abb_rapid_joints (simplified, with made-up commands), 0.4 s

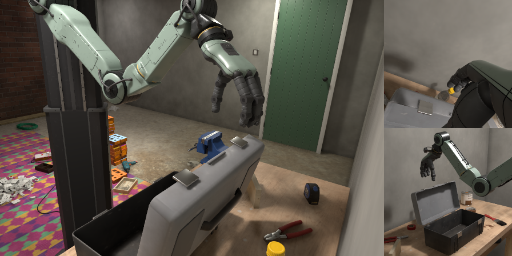R joints -49 45 92 -13 -101 14, 565 528 408, 0 0 -100, 88 48 0, 100, tips 20 -4 148, 27 115 150, 5 116 150, -16 117 145. Torso joints 845. Camera 1130 321 567, -93 18 -32, 18 98 4
MoveAbsJ [-49.2,45.0,92.2,-12.5,-101.2,14.4], v10, fine, tool0;
g_MoveTo 100.0;
Set_thumb [19.7,-3.5,148.3];
Set_index [27.2,115.2,149.5];
Set_middle [5.2,116.0,149.8];
Set_ring [-16.1,116.7,145.4];
Set_torso [845.0];

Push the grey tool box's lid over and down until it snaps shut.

MoveAbsJ [-38.6,46.6,84.5,2.4,-93.3,-2.5], v300, fine, tool0;
g_MoveTo 100.2;
Set_thumb [19.6,-3.7,148.2];
Set_index [27.1,115.3,149.5];
Set_ring [-16.2,116.5,145.4];
